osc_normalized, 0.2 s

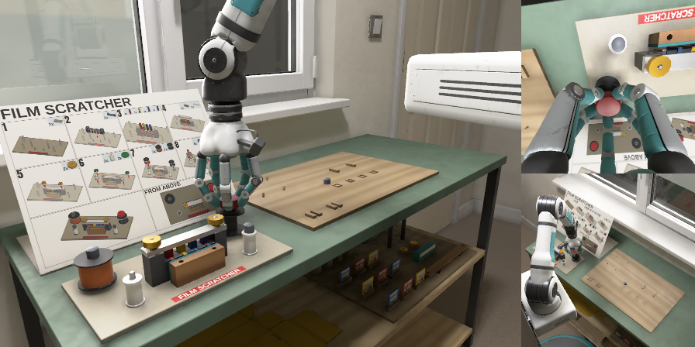R 381 414 842, 0 0 -100, 67 74 0, 32, tips 0 -24 146, 23 -8 146, 14 19 146, -14 19 147, -23 -7 146. Base. Camera -280 626 1103, 88 -37 -29, -39 -92 -2

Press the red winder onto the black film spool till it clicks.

[-0.001, 0.000, -0.020, 0.000, 0.000, 0.000, 0.78, 0.000, 0.000, 0.000, 0.000, 0.000, 0.000, 0.000, 0.000, 0.000, 0.000, 0.000, 0.000, 0.000, 0.000, 0.000, 0.000, 0.000, 0.000]
